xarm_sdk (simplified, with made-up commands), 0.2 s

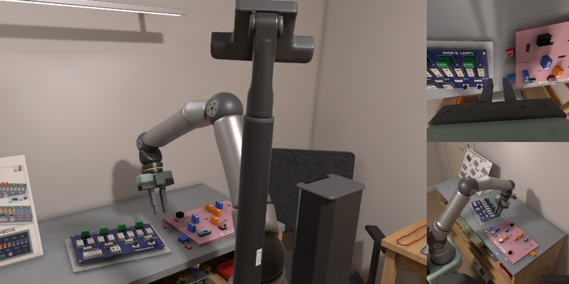R 488 2 84, -44 4 -89, -10 -100 0, 21. Base. Camera -531 623 625, 75 -61 -25, -62 -78 4
arm.set_servo_cartesian([487.6, 2.2, 84.1, -180.0, 26.6, -5.5])
arm.set_gripper_position(161)
base.move(0.0, 0.0, 0.0)

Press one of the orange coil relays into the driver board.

arm.set_servo_cartesian([467.5, -56.2, 85.4, -179.7, 23.1, -3.9])
base.move(0.0, -0.1, 0.0)
